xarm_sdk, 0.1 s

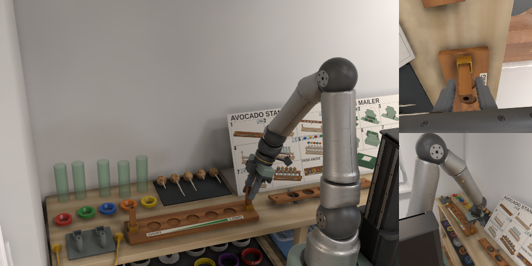R 142 -340 88, 34 1 -94, 0 100 1, 32. Base. Camera 765 865 985, -30 -84 -45, -95 33 3
arm.set_servo_cartesian([142.4, -339.9, 88.5, 179.6, 19.6, 179.6])
arm.set_gripper_position(245)
base.move(0.0, 0.0, 0.0)

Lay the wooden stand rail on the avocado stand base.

arm.set_servo_cartesian([135.7, -340.1, 103.5, 179.6, 19.6, 179.6])
base.move(-0.1, 0.0, 0.0)
